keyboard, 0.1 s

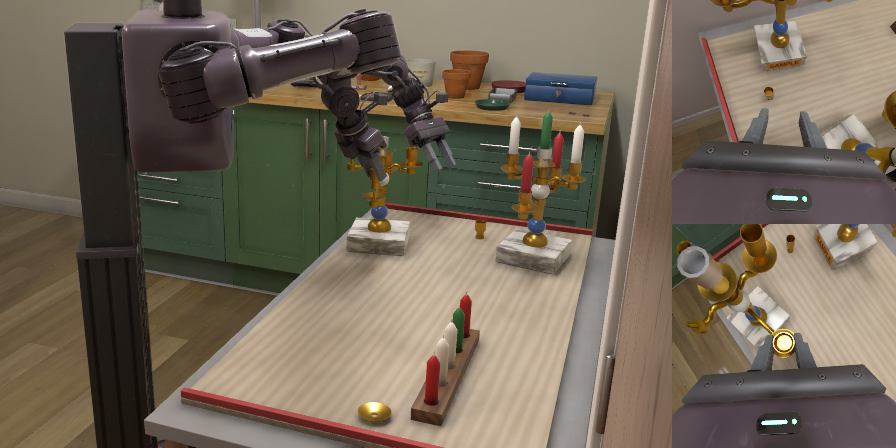R 94 498 1699, 40 87 30, 61 0 -79, 28. L 278 538 1911, 43 78 -46, -73 0 -68, 44. Base. Camera 729, 0 34 94, 100 -1 0

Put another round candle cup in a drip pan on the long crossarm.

R> w1 x8
